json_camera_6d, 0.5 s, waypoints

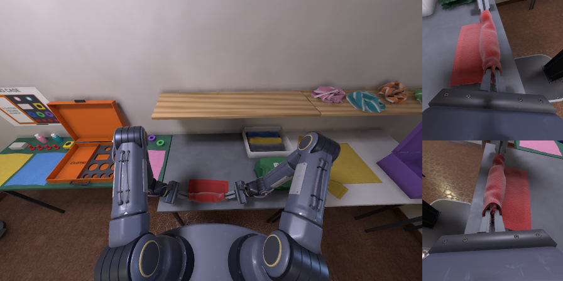R 88 319 802, -78 42 47, -16 -85 49, 7. L -139 319 802, 77 42 47, -17 85 -50, 7. Base. Head 0 48. Camera 844, 0 -67 -74
{"right": {"position": [0.088, 0.319, 0.802], "rotation": [-0.609, -0.307, -0.732, -0.164, -0.854, 0.494], "gripper": 0.007}, "left": {"position": [-0.139, 0.319, 0.802], "rotation": [0.611, -0.305, -0.731, -0.167, 0.852, -0.495], "gripper": 0.007}, "base": [0.000, 0.000, 0.000], "head": [0.002, 0.837]}

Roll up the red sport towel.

{"right": {"position": [0.090, 0.320, 0.803], "rotation": [-0.618, -0.303, -0.725, -0.169, -0.850, 0.499], "gripper": 0.004}, "left": {"position": [-0.152, 0.319, 0.802], "rotation": [0.619, -0.302, -0.725, -0.170, 0.850, -0.499], "gripper": 0.017}, "base": [0.000, 0.000, 0.000], "head": [0.005, 0.836]}
